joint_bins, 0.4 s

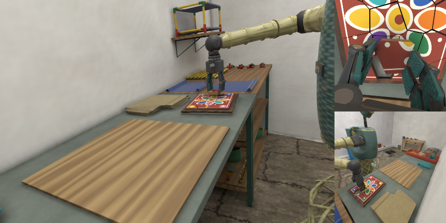R joints 119 90 56 120 87 85 -44, 542 -531 80, 1 0 -100, 96 -26 1, 55. Torso joints 609. Base. Camera 328 579 344, 41 -86 -31, -91 -38 -13

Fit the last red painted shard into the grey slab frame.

129 143 127 123 123 131 127 102 128 128 128 128
